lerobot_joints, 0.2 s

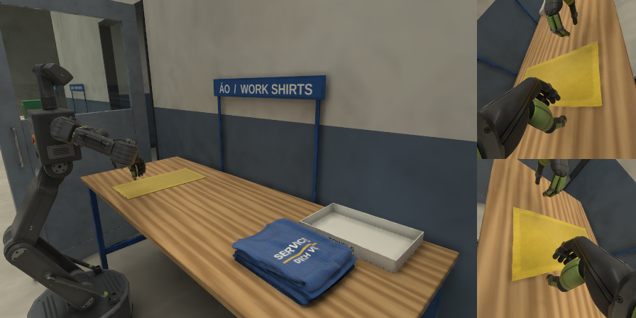R joints 60 61 -84 135 47 -52 23, 354 -122 121, 6 -4 -100, 56 83 1, 36, tips 15 22 124, 21 73 125, 4 73 125, -12 73 122, -27 75 109. L joints 56 67 -79 135 51 -50 18, 350 157 120, 5 4 -100, -58 82 1, 36, tips 15 -21 124, 21 -72 126, 4 -72 126, -13 -73 122, -27 -75 109. Torso joints 472. Base. Camera -162 -1667 619, 61 75 -26, 77 -64 -3
{"right_j1.pos": 60.2, "right_j2.pos": 60.7, "right_j3.pos": -83.8, "right_j4.pos": 134.9, "right_j5.pos": 47.5, "right_j6.pos": -52.3, "right_j7.pos": 23.3, "right_grip.pos": 37, "right_thumb_x.pos": 15.0, "right_thumb_y.pos": 21.6, "right_thumb_z.pos": 124.4, "right_index_x.pos": 21.1, "right_index_y.pos": 72.6, "right_index_z.pos": 124.9, "right_middle_x.pos": 3.9, "right_middle_y.pos": 72.6, "right_middle_z.pos": 125.1, "right_ring_x.pos": -12.4, "right_ring_y.pos": 73.0, "right_ring_z.pos": 121.8, "right_little_x.pos": -27.4, "right_little_y.pos": 74.9, "right_little_z.pos": 109.3, "left_j1.pos": 55.6, "left_j2.pos": 67.4, "left_j3.pos": -79.0, "left_j4.pos": 135.3, "left_j5.pos": 51.5, "left_j6.pos": -49.8, "left_j7.pos": 17.7, "left_grip.pos": 37, "left_thumb_x.pos": 15.2, "left_thumb_y.pos": -21.1, "left_thumb_z.pos": 124.2, "left_index_x.pos": 20.6, "left_index_y.pos": -72.0, "left_index_z.pos": 125.6, "left_middle_x.pos": 4.3, "left_middle_y.pos": -72.2, "left_middle_z.pos": 125.7, "left_ring_x.pos": -12.6, "left_ring_y.pos": -72.9, "left_ring_z.pos": 122.1, "left_little_x.pos": -27.4, "left_little_y.pos": -74.9, "left_little_z.pos": 109.1, "t1.pos": 472.4, "forward.pos": 0.0, "left.pos": 0.0, "turn_left.pos": 0.0}

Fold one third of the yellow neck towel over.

{"right_j1.pos": 60.1, "right_j2.pos": 60.9, "right_j3.pos": -83.7, "right_j4.pos": 135.3, "right_j5.pos": 47.2, "right_j6.pos": -52.4, "right_j7.pos": 23.5, "right_grip.pos": 37, "right_thumb_x.pos": 15.2, "right_thumb_y.pos": 21.7, "right_thumb_z.pos": 124.2, "right_index_x.pos": 21.1, "right_index_y.pos": 72.6, "right_index_z.pos": 124.9, "right_middle_x.pos": 3.9, "right_middle_y.pos": 72.6, "right_middle_z.pos": 125.0, "right_ring_x.pos": -12.4, "right_ring_y.pos": 73.1, "right_ring_z.pos": 121.8, "right_little_x.pos": -27.3, "right_little_y.pos": 75.0, "right_little_z.pos": 109.3, "left_j1.pos": 55.5, "left_j2.pos": 67.6, "left_j3.pos": -79.0, "left_j4.pos": 135.7, "left_j5.pos": 51.2, "left_j6.pos": -49.9, "left_j7.pos": 17.9, "left_grip.pos": 37, "left_thumb_x.pos": 15.3, "left_thumb_y.pos": -21.0, "left_thumb_z.pos": 124.2, "left_index_x.pos": 20.6, "left_index_y.pos": -72.2, "left_index_z.pos": 125.6, "left_middle_x.pos": 4.3, "left_middle_y.pos": -72.4, "left_middle_z.pos": 125.8, "left_ring_x.pos": -12.6, "left_ring_y.pos": -73.0, "left_ring_z.pos": 122.0, "left_little_x.pos": -27.5, "left_little_y.pos": -75.3, "left_little_z.pos": 109.1, "t1.pos": 472.3, "forward.pos": 0.0, "left.pos": 0.0, "turn_left.pos": 0.0}
